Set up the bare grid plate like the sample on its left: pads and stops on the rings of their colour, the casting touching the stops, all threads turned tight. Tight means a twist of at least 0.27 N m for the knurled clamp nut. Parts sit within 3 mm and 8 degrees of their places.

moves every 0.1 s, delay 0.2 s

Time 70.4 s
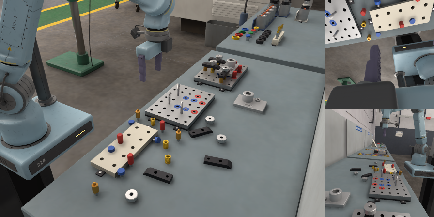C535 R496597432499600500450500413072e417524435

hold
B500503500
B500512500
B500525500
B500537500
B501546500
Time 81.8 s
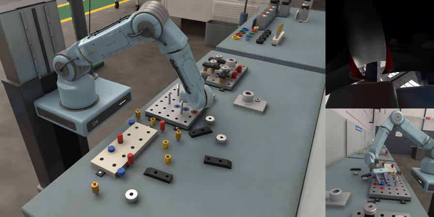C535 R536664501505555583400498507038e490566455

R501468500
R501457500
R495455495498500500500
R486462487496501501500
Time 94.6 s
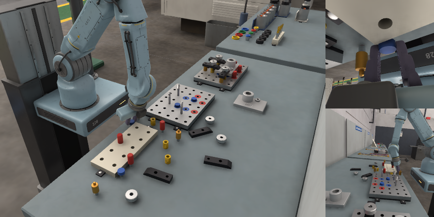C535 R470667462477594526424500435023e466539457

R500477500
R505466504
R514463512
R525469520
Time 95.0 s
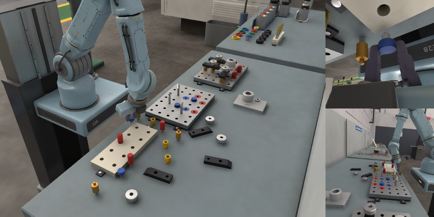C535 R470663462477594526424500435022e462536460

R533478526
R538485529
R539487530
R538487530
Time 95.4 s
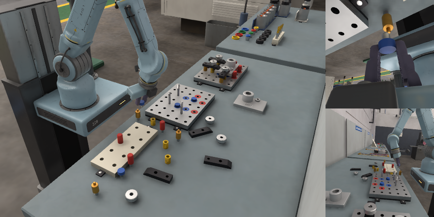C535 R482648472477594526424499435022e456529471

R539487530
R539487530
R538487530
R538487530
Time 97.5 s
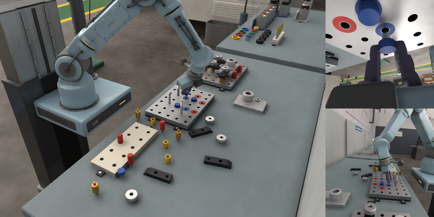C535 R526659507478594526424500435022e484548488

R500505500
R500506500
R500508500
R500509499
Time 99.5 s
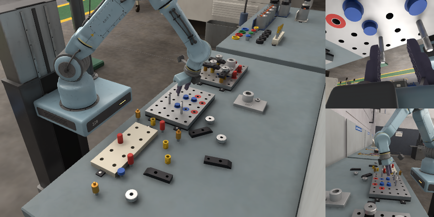C535 R521652498479595522425499433038e478542485

R475499453496496495500
R476499453495496495500
R476499452495497496500
R476499453496497496500
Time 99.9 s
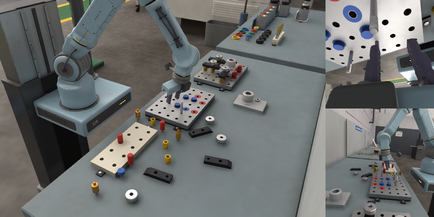C535 R511651478485598516429501429038e470536477

R475500453496497496500
R475499453495497496500
R476499453495497495500
R476499453496497495500
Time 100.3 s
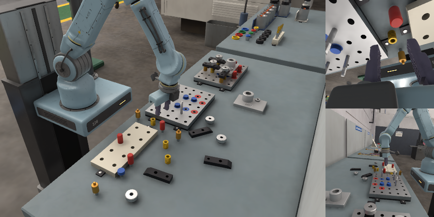C535 R501651456491599509433501426038e462533469

R476499452496497496500
R476499453495497496500
R476499453495497495500
R475499453496497495500
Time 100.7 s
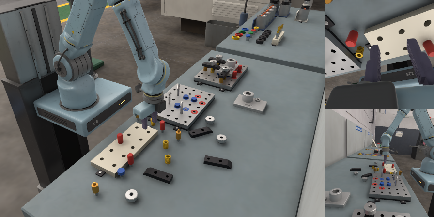C535 R490651435498600503436501423038e454531460

R475499453496497496500
R475499453495497496500
R476501454495497496500
R479504458496497496500
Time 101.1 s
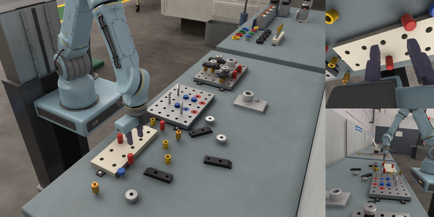C535 R480650415505600497440501420038e446531450

R486513473
R494520490499500499500
R500515498
hold
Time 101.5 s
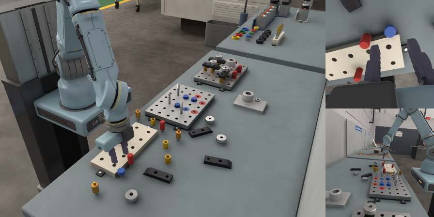C535 R471653397511599492444500417038e439534439

hold
hold
R501505501
R502509501500500499500
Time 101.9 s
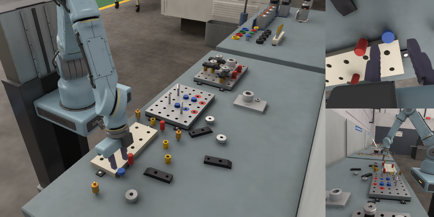C535 R471657397511599492443499418038e440536436

R502514501
R500516500
R500517499
R499517498
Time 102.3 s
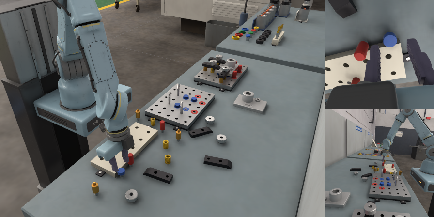C535 R472660397512599492443500418038e441538434

R499513499
R499507499
hold
hold
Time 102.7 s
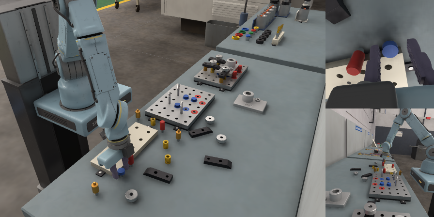C535 R471667397512599492443500418038e443543429

R500500500
hold
R500500500500500500463
hold
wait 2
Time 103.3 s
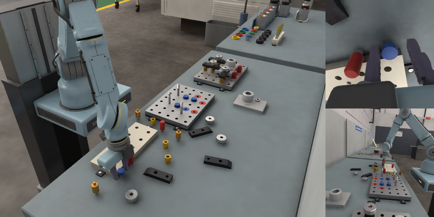C535 R471668396512599492443500418035e443543428

hold
hold
R500498500
R500485500
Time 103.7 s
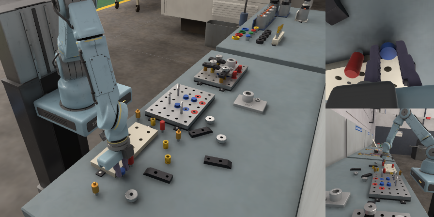C535 R471668396512599492443500418022e443543428

R501470501
R504460506500501500500
R509459513501503500500
R517471526501507500500
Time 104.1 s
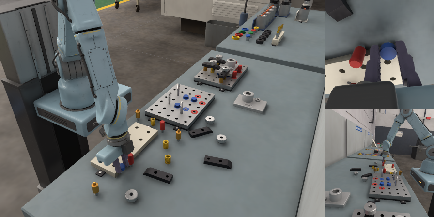C535 R471663396512599492443500418022e441539433

R524486537500510500500
R529494542500511500500
R528495542501511500500
R528495542501511500500
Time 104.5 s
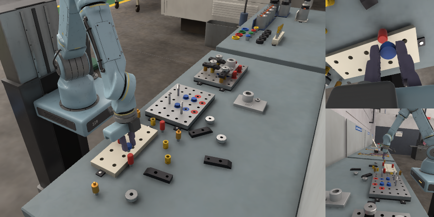C535 R478649407511599491436500423022e442531448

R529495543500511500500
R529495543500511500500
R528495543501511500500
R528495542501511500500
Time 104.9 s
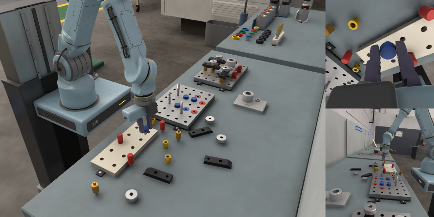C535 R489647424510599490425500434022e451528463

R529495542500511500500
R529495543500511500500
R528495543501511500500
R528495543501512500500
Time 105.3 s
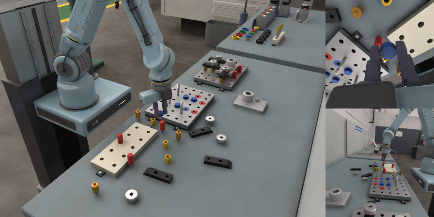C535 R502644445507599488414500450022e457528478

R528495542500512500500
R528495543500511500500
R527496542501510500500
R525503537501510500500
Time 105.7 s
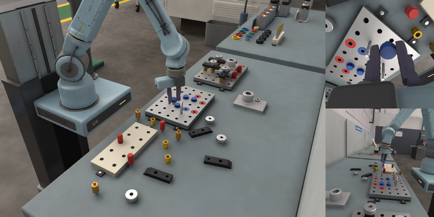C535 R514642464505599487406500466022e462530492

R521513531500508500500
R512527518500504500500
R504536506
R500534499
